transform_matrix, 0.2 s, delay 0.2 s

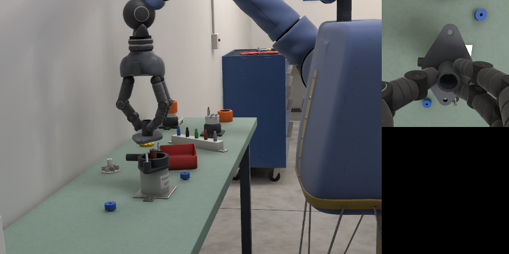R 569 190 173, 0 1 -100, -99 13 0, 15, tips 0 -19 176, 15 19 178, -15 18 177. Base. Camera 338 1512 435, 9 -98 -20, -100 -8 -4
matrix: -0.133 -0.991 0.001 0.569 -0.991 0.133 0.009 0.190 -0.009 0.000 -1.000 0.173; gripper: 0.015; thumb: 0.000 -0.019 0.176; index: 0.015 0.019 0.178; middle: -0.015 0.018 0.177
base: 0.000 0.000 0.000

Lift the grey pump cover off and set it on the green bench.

matrix: -0.124 -0.992 0.000 0.608 -0.992 0.124 0.009 0.117 -0.009 0.001 -1.000 0.152; gripper: 0.000; thumb: 0.000 -0.010 0.173; index: 0.015 0.012 0.176; middle: -0.015 0.011 0.175
